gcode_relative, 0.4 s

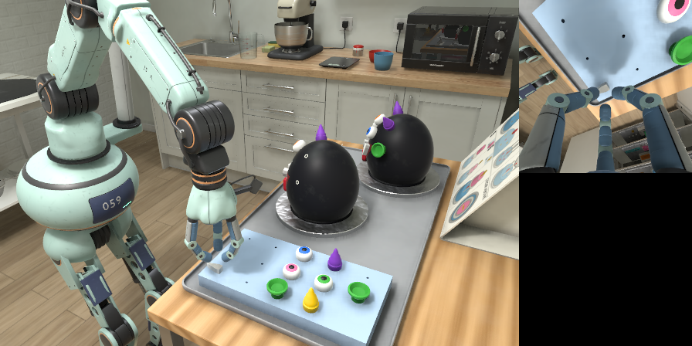R 558 -119 83, 0 -1 -100, 56 -83 1, 22, tips 0 -19 147, 16 9 147, -16 9 147. Base. Camera 968 -554 561, -51 72 -47, 83 56 -4

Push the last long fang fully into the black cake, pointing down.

G91 G1 X-0.5 Y0.1 Z-4.0 A0.0 B0.0 C0.0 S21.8
